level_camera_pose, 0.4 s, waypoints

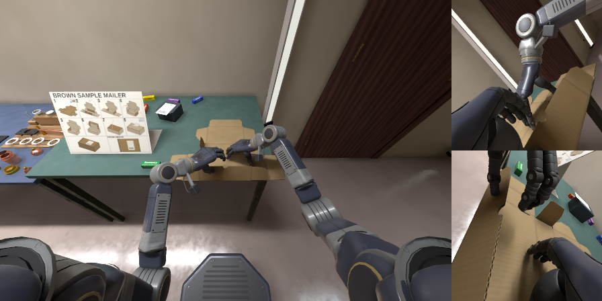R 67 587 455, -2 100 4, -93 -3 36, 96, tips 15 -13 123, 21 106 124, 3 107 125, -13 107 122, -28 104 102. L -35 524 381, 37 87 33, -64 49 -59, 53, tips 16 -12 124, 21 -80 126, 4 -80 125, -12 -81 122, -27 -83 109. Base. Head 0 49. Camera 1382, 0 75 66, 100 0 0
R517647364498600504407497536096t500500500i500500500m500500500r500500500l500500500 L491631345537587533436549441053t500500500i500500500m500500500r500500500l500500500 B500500500 E500500

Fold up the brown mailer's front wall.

R517651363499600503407498536089t500505501m501503500 L491632347535588533436548440046t495493499l500499500 E499500
